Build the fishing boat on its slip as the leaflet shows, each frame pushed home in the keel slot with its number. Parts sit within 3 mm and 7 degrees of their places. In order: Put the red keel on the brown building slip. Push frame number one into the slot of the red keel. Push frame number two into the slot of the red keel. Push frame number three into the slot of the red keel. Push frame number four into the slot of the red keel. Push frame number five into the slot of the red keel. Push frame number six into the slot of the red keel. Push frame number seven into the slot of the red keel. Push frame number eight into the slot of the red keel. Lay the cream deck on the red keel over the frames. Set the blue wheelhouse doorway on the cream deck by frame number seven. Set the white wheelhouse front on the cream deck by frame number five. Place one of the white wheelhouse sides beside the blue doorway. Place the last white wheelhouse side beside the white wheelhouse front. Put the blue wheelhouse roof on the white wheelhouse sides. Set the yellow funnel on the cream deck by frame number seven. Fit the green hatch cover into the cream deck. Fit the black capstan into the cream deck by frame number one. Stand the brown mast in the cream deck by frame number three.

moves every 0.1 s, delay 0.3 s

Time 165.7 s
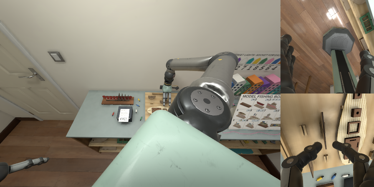C548 R554666382500599484497484401019t500481645i523603629m500518646r477600631e591556342 L390615248500600500564500577126t500576645i523426647m500426647r477426647e377518179 E449549

R500498498
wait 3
R500507499
R500514499500501500500t500501500m500499500r500502498
R500517499t500504500m500495500
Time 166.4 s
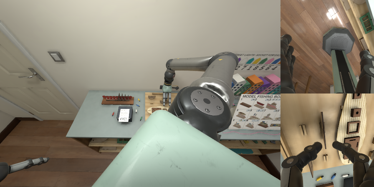C548 R554666382500599484497484401019t500481645i523603629m500518646r477600631e591556342 L390615248500600500564500577126t500576645i523426647m500426647r477426647e377518179 E449549

R500516500500500501500
R500513499500500501500t500504500m500495500
R501509499t500504500m500495500
R500504499t500504500m500495500
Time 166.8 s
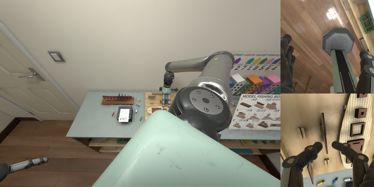C548 R554672382500599483496483401015t500482645i523603629m500515647r477600632e588556344 L390615248500600500564500577126t500576645i523426647m500426647r477426647e377518179 E449549

Rt500504500m500495500
R500499498t500504500m500495500
Rt500504500m500495500
Rt500504500
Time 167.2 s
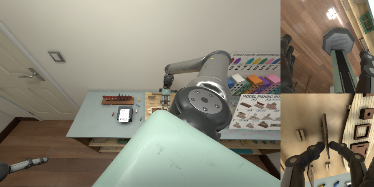C548 R554676382500599483496483402005t500487645i523603629m500510647r477600632e586556346 L390615248500600500564500577126t500576645i523426647m500426647r477426647e377518179 E449549

Rt500504498m500492496
Rt500512494i500497503m500480488r500499500
Rt500519489i500494505m500469480r500497503
Rt500521488i500493505m500469479r500494504
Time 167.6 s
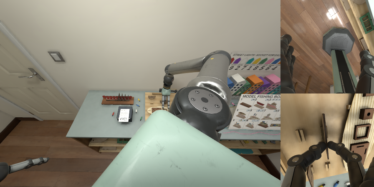C548 R554676382500599483496483401000t500489645i523603629m500507647r477600632e586556346 L390615248500600500564500577126t500576645i523426647m500426647r477426647e377518179 E449549

Ri500494505m500469479r500495504
Ri500494505r500494504
Ri500493505r500493504
Rr500495503
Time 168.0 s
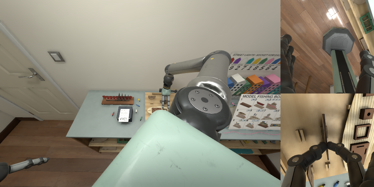C548 R554676382499599483496483401000t500491644i523596634m500505646r477594636e586556346 L390615248500600500564500577126t500576645i523426647m500426647r477426647e377518179 E449549

Rr500494503
Ri500495503r500494503
R500498499i500494503r500494503
R500495499r500494503
R500491499i500496502r500495502
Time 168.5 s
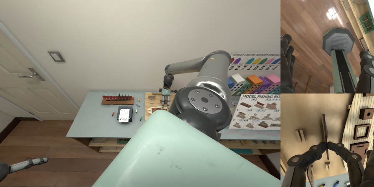C548 R554676382499599483496483401000t500491644i523589640m500505646r477587641e586556346 L390615248500600500564500577126t500576645i523426647m500426647r477426647e377518179 E449549

R501485499i500495502
R499481499
R493481498500496500500
R484481499500492500500
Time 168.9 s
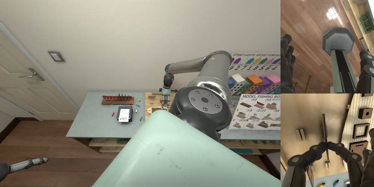C548 R554674382500599483497483401000t500491644i523583643m500505646r477579644e587556346 L390615248500600500564500577126t500576645i523426647m500426647r477426647e377518179 E449549

R476481500500488500500
R470482501500485499500
R464483501500483499500
R458483500500482500500
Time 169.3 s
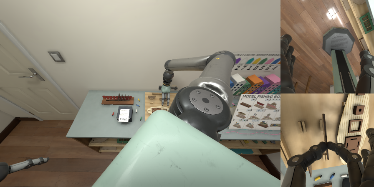C548 R551667382500599484501484401000t500491644i523579644m500505646r477577645e588556344 L390615248500600500564500577126t500576645i523426647m500426647r477426647e377518179 E449549

R455484500500482500500
R453485501500481500500
R450486501500481500500
R448488501499482500500
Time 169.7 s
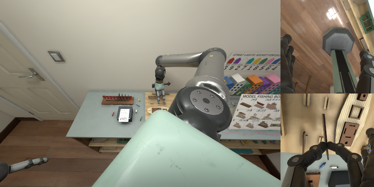C548 R535659383505599484526483405000t500491644i523579644m500505646r477577645e581555350 L390615248500600500564500577126t500576645i523426647m500426647r477426647e377518179 E449549

R446490501499482500500
R447492500500482500500e448487516
R446492501501481500500e444483513
R446491502501481501500e443488508
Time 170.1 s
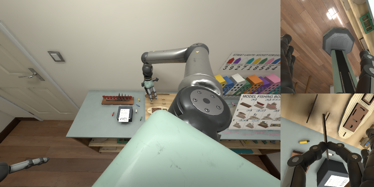C548 R513653384509599485552483416000t500491644i523579644m500505646r477577645e564553359 L390615248500600500564500577126t500576645i523426647m500426647r477426647e377518179 E449549

R447494501500481500500e443494505
R447496501500481500500e441495501
R448498500500482501500
R449499500501482501500
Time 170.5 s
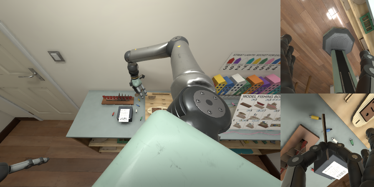C548 R493651385513599488571483432000t500491644i523579644m500505646r477577645e541548365 L391615248500600500564500577126t500576645i523426647m500426647r477426647e378517179 E449549

R451501500501481500500
R454502500500481500500
R459503500500482500500
R463504500501483501500
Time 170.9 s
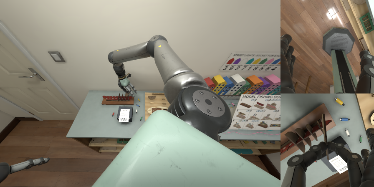C548 R467651386515599492589483458000t500491644i523579644m500505646r477577645e517547364 L391616247500600500564500577126t500576645i523426647m500426647r477426647e378518179 E449549

R469506499501485501500
R476507499500488500500
R483506499500491500500
R491504499501494501500
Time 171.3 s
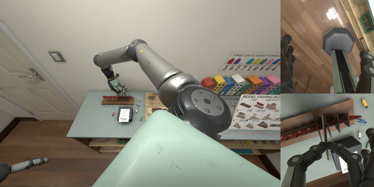C548 R448653386517598497597483484000t500491644i523579644m500505646r477577645e496549357 L391616247500600500564500577126t500576645i523426647m500426647r477426647e378518179 E449549

R497502499
hold
hold
hold
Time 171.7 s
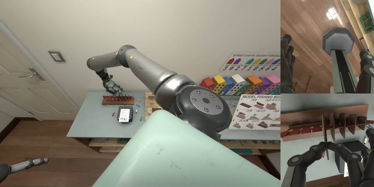C548 R440655386517598499598483497000t500491644i523579644m500505646r477577645e487553352 L391616247501600500564500577126t500576645i523426647m500426647r477426647e378518179 E449549

hold
hold
R502499499
R503499499
hold
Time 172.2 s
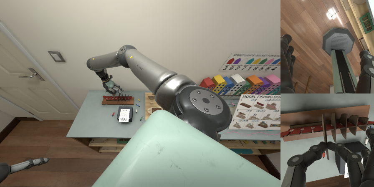C548 R440656386517599499599483498000t500491644i523579644m500505646r477577645e486553352 L391616247501600500564500577126t500576645i523426647m500426647r477426647e378518179 E449549

hold
hold
R503503498502499500500
R503507498504499499500
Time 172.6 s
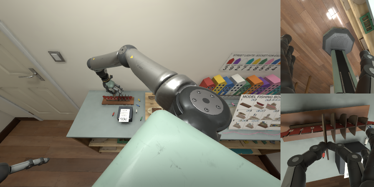C548 R440656386517599499599483498000t500491644i523579644m500505646r477577645e487553352 L391616247501600500564500577126t500576645i523426647m500426647r477426647e378518179 E449549

R502510498
R501513498
R502519499
R502523499
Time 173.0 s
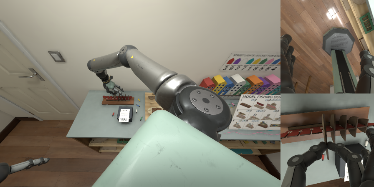C548 R440658386518598503598482499000t500491644i523579644m500505646r477577645e487553353 L391615247501600500564500577126t500576645i523426647m500426647r477426647e378518179 E449549

R502522499
R501516499t500515493i500499501m500475486
R501508499t500505498i500499500m500491496
Rt500499500i500500499m500500501
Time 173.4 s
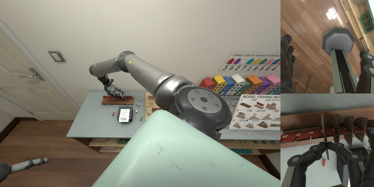C548 R441666386518598503598482499000t500491644i523579644m500505646r477577645e485559351 L391616247501600500564500577126t500576645i523426647m500426647r477426647e378518179 E449549

Ri500501500m500501500
Ri500501500
Rt500499500m500500499
Rt500497500m500502499
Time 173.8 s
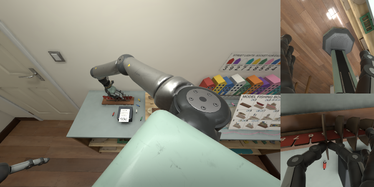C548 R440670386518598503598482499000t500490644i523578645m500507647r477577645e484562350 L391616247501600500564500577126t500576645i523426647m500426647r477426647e378518179 E449549

Rt500495500m500504499
hold
Ri500509495m500504500r500509495
R502495499i500514492m500503501r500514492
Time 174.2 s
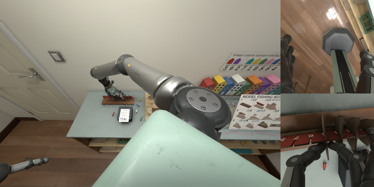C548 R441670386518598503598482499003t500488644i523579645m500509646r477577645e484562350 L391616247501600500564500577126t500576645i523426647m500426647r477426647e378518179 E449549

R502490499t500500501i500514492r500518490
R502485499i500513492r500515491
R501481499t500498500i500511492m500502500r500510493
R501479499t500496500i500508494m500505500r500506495
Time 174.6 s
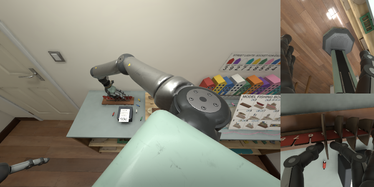C548 R441669386518598503598482499010t500485644i523588639m500513646r477587640e484561350 L391616247501600500564500577126t500576645i523426647m500426647r477426647e378518179 E449549

R502480498
R501484499i500502498r500504497
R501489499r500502498
Ri500502498
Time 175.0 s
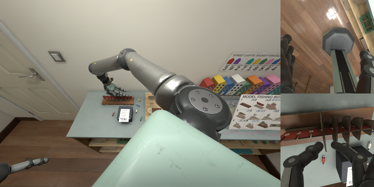C548 R441662386517598503598483499013t500483645i523600631m500515647r477599632e486556352 L391616247501600500564500577126t500576645i523426647m500426647r477426647e378518179 E449549

R502498499i500503497
hold
hold
hold
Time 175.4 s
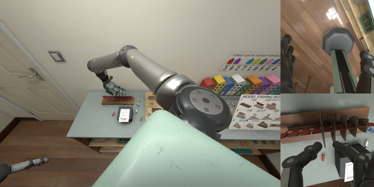C548 R441658386518598503598482499019t500481645i523600631m500518647r477602629e487553353 L391616247501600500564500577126t500576645i523426647m500426647r477426647e378518179 E449549

B495496501
B484488502
B471480503
B461473504
B456469505
B457470505
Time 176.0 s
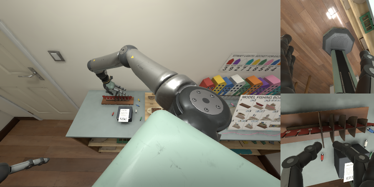C548 R442658386518598503598482499019t500481645i523600631m500518647r477602629e490553353 L392616247501600500564499577126t500576645i523426647m500426647r477426647e381518178 E449549

B464475504
B474482503
B488491501
hold
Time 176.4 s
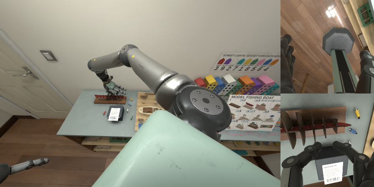C548 R440657386517599503599483499019t500481645i523600631m500518647r477602629e486553353 L391615247500600500564500577126t500576645i523426647m500426647r477426647e376518179 E449549

hold
hold
hold
hold
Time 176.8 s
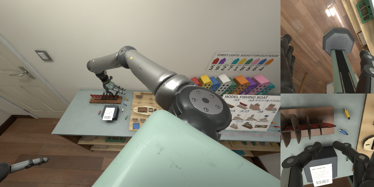C548 R439658386517598503598483499019t500481645i523600631m500518647r477602629e485554352 L390615248500600500564500577126t500576645i523426647m500426647r477426647e377518179 E449549

hold
hold
hold
hold
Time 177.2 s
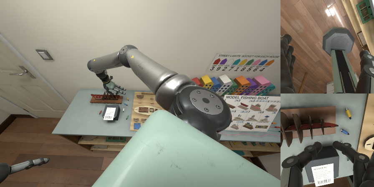C548 R441658386518598503598482499019t500481645i523600631m500518647r477602629e488553353 L391616247501600500564500577126t500576645i523426647m500426647r477426647e379518178 E449549

R507499499500502500500
R515498499500504500500
R524497500501506500500
R531498499501507500500
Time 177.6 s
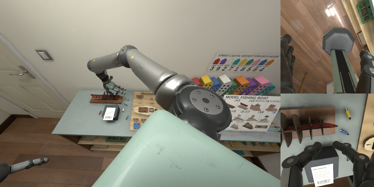C548 R441658386518598503598482499019t500481645i523600631m500518647r477602629e488553352 L391616247501600500564500577126t500576645i523426647m500426647r477426647e378518179 E449549

R538498500500510500500
R543498500500512500500
R547498500500513499500
R551498500500514499500
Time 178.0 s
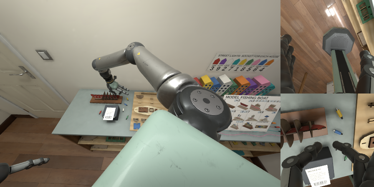C548 R449657386518598503598482490019t500481645i523600631m500518647r477602629e497551358 L391615247501600500564500577126t500576645i523426647m500426647r477426647e378518179 E449549

R552497500501515499500
R555498500501516499500
R555498500500516499500
R555498500500517499500
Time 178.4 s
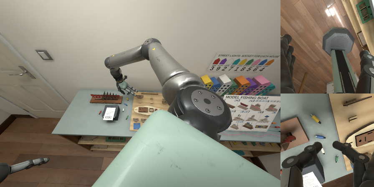C548 R469657387519598499594482471019t500481645i523600631m500518647r477602629e517550364 L391616247501600500564500577126t500576645i523426647m500426647r477426647e378518178 E449549

R554498500501517499500
R554499499501517499500
R555499499501517499500e544501491
R555500499501517499500e542501489
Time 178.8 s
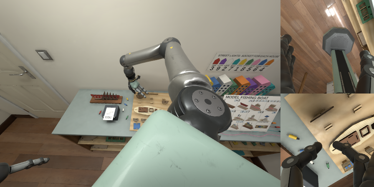C548 R493656387519598496584481449019t500481645i523600631m500518647r477602629e539550365 L391615247501600500564500577126t500576645i523426647m500426647r477426647e378518179 E449549

R554500500501517499500
R554500500500517499500
R554500500500518499500
R554501500501518499500
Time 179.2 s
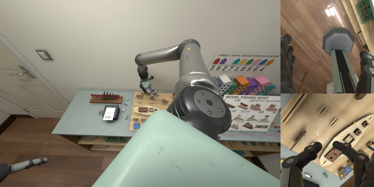C548 R514656387519598493570482431019t500481645i523600631m500518647r477602629e560550361 L391615247501600500564500577126t500576645i523426647m500426647r477426647e378518179 E449549

R554502500501517499500
R555502500501517499500
R554503501501516499500
R553504502501516499500
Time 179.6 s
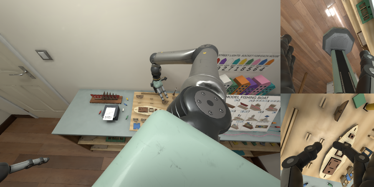C548 R540656388517598488546482413019t500481645i523600631m500518647r477602629e577553353 L390615248500600500564500577126t500576645i523426647m500426647r477426647e377518179 E449549

R552505503501516499500e515497488
R549506503501514499500e510494492
R546507504501513499500
R541508505501512499500
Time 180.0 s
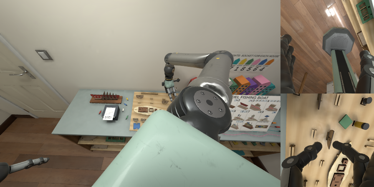C548 R564658389515598485522482404019t500481645i523600631m500518647r477602629e588556344 L390615248500600500564500577126t500576645i523426647m500426647r477426647e377518179 E449549

R534509506501510499500
R527509505501508499500
R517507505501506499500
R509505504
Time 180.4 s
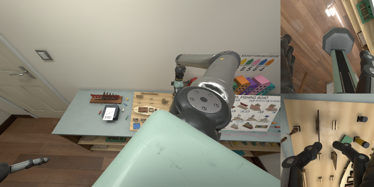C548 R584662391513598483502483402019t500481645i523600631m500518647r477602629e591555342 L390615248500600500564500577126t500576645i523426647m500426647r477426647e377518179 E449549

R503502501501501500500
hold
hold
hold
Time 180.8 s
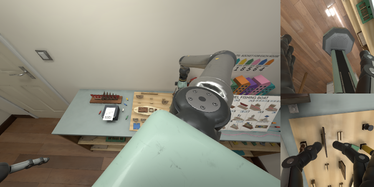C548 R592665394512598483493483402019t500481645i523600631m500518647r477602629e589555344 L390615248500600500564500577126t500576645i523426647m500426647r477426647e377518179 E449549

hold
hold
R499499498
hold
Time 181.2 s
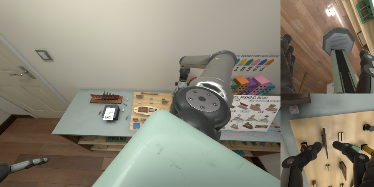C548 R592666394512598483493484402019t500481645i523600631m500518647r477602629e589555344 L390615248500600500564500577126t500576645i523426647m500426647r477426647e377518179 E449549

hold
hold
R501507498
R501514498t500501500i500502498m500498500
R501517499t500505500m500495500
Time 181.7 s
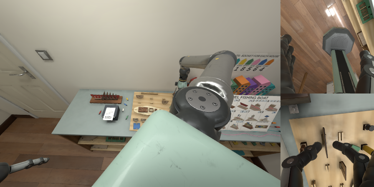C548 R592666394512598483493484402019t500481645i523600631m500518647r477602629e589555344 L390615248500600500564500577126t500576645i523426647m500426647r477426647e377518179 E449549

R500517499m500495500
R500513499t500505500m500495500
R500509499t500505500i500503497m500495500
R500504498500500501500t500505500m500495500
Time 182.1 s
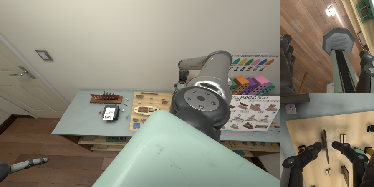C548 R592672394512598483493484402015t500483645i523600632m500516647r477602629e587556346 L390615248500600500564500577126t500576645i523426647m500426647r477426647e377518179 E449549

Rt500505500m500495500
Rt500505500m500495500
Rt500505500m500495500
R500499499t500503498m500493497
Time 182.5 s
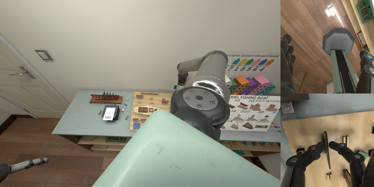C548 R592676394511598483493483402004t500488645i523599632m500510647r477602629e584557348 L390615248500600500564500577126t500576645i523426647m500426647r477426647e377518179 E449549

Rt500511494i500501499m500481489r500496504
Rt500518489i500498502m500470480r500494505
Rt500521488i500495504m500469479r500494505
R500498499i500494504m500469480r500494505
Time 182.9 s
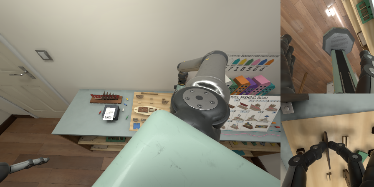C548 R592676394511598483493484402000t500491645i523599632m500507647r477602629e584557348 L390615248500600500564500577126t500576645i523426647m500426647r477426647e377518179 E449549

R500494499i500494504r500494505
R500490499i500494504r500493505
R501486498i500493504
R500481498i500493504
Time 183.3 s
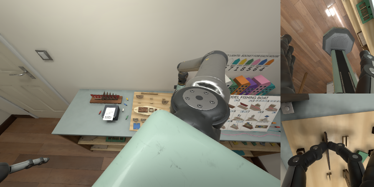C548 R592676394511598483493483402000t500492644i523593637m500506646r477596635e584557348 L390615248500600500564500577126t500576645i523426647m500426647r477426647e377518179 E449549

R500474499i500494503r500496502
R500469499i500494503r500495503
R500468498
R500470498i500495502r500495503
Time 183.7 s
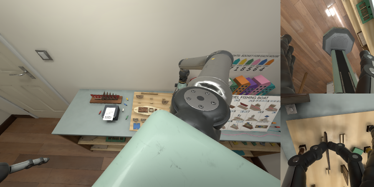C548 R592671394511598483493484402000t500492644i523586641m500506646r477589640e587556345 L390615248500600500564500577126t500576645i523426647m500426647r477426647e377518179 E449549

R500477499
R500485499
R500492499
hold
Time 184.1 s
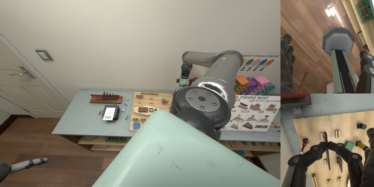C548 R592656394511598483493484402000t500492644i523579644m500506646r477584643e592554341 L390615248500600500564500577126t500576645i523426647m500426647r477426647e377518179 E449549

R500498498
hold
hold
B505504500
B515511500
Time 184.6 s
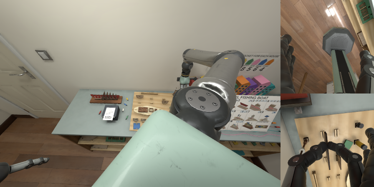C548 R592654394511598483493484402000t500492644i523578645m500506646r477582644e593553340 L390615248500600500564500577126t500576645i523426647m500426647r477426647e377518179 E449549

B526519500
B535525500
B543531501
R497499500500500499500 B548535501
